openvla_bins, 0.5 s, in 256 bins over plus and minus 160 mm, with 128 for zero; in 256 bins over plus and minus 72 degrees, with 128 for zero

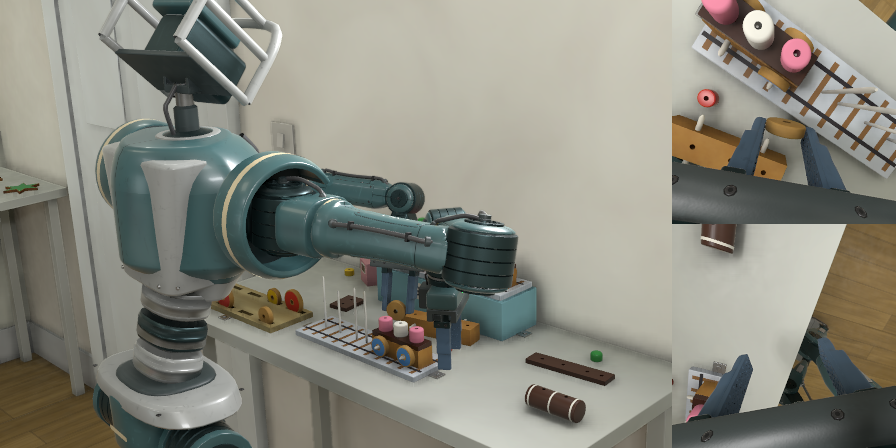R 183 205 1538, 6 96 29, -31 29 -91, 70. L 120 159 1845, -6 100 5, -90 -8 44, 38. Base. Camera 762, -6 -96 -29

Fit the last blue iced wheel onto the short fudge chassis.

128 128 128 128 128 128 162 176 158 77 130 158 137 83 128 128 128
